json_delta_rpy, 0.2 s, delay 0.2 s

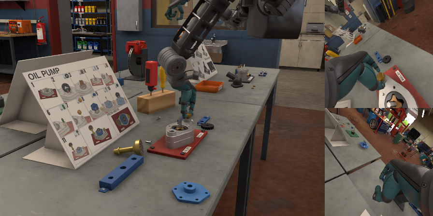R 441 -417 388, 1 0 -100, 100 2 1, 13, tips 17 27 107, 17 67 108, 6 43 74, -10 41 66. L 367 429 86, 0 1 -100, 41 91 1, 20, tips 15 -23 124, 16 -72 126, 6 -44 74, -10 -40 66. Base. Camera 397 1468 417, 6 -96 -29, -100 -6 1

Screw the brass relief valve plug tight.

{"left": {"position": {"x": -0.1, "y": 0.4, "z": -0.1}, "rotation": {"roll": 0.0, "pitch": -0.5, "yaw": 21.6}}}
